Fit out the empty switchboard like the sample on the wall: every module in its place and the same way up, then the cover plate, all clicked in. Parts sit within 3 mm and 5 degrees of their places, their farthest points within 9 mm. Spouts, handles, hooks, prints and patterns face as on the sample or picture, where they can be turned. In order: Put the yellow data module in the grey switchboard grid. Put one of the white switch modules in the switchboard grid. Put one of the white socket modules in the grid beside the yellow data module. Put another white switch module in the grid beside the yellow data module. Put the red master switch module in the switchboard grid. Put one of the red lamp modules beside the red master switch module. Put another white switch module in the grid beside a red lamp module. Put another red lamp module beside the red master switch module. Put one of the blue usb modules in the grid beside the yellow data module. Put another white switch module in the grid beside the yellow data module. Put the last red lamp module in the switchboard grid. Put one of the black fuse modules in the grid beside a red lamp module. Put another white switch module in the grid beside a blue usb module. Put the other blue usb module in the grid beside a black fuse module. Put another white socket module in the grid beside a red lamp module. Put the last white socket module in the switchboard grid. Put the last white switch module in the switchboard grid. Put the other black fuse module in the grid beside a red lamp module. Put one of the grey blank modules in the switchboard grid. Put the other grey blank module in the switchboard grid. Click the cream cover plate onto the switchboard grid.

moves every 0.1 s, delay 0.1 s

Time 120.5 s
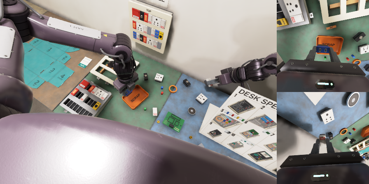C562 R593652347467590530410479462021e619565255 L485653331500600500573500568043e420549326

R458500515493506491500
R460500494491507490500
R462499473489507490500
R465499459490505491500
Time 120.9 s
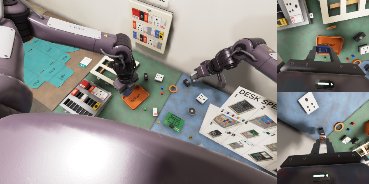C563 R574653351481596521405487472021e610566268 L485653331500600500573500568043e420549325

R468500454492503492500e495500505
R468500453493500494500e496495506
R468499454494498496500e496488509
R467500454495496497500e494481513
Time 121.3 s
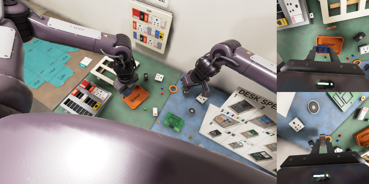C562 R559653333494599510403496477021e608566271 L485653331500600500573499568043e420549326

R467500455495495497500e490484515
R468500457496494497500e487487516
R471500462497494498500e486487516
R480499472497496499500e486488514
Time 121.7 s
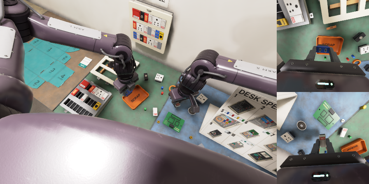C562 R545653314499600503404500470021e605559276 L485653331500600500573500568043e420549326

R488499483498498499500e491493509
R494500492
hold
R501499499
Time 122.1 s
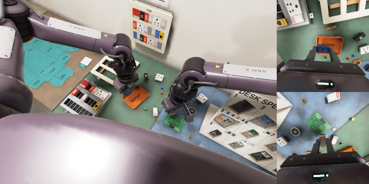C562 R539653306501600500406501467021e601556280 L485653331500600500573500568043e420549326

hold
R500499499
hold
L501499499
R501500499
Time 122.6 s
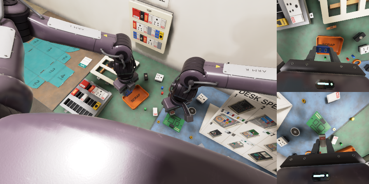C562 R539653306500600500406500467021e601556280 L485653331500600500573500568043e420549326

L501499498
hold
hold
R500499499
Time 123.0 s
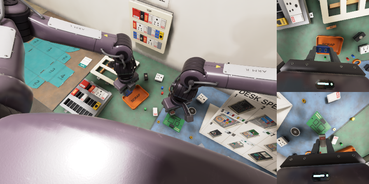C562 R539653306500600500406500467021e601556280 L486653331500600500573500568043e420549326

R501499499500492500500
R501498499500479500500 L500499500
R501498498500466500500
R501499498500456500500e498489503
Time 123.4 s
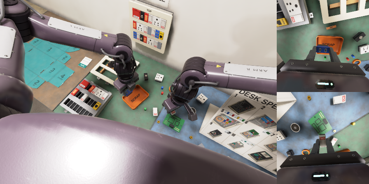C562 R539653306500600500415500447021e601555280 L486653331500600500573500568043e420549326

R500500499500450500500
R500500499500449500500 L500500499
R500499499500449500500e496488504
R500499499500449500500
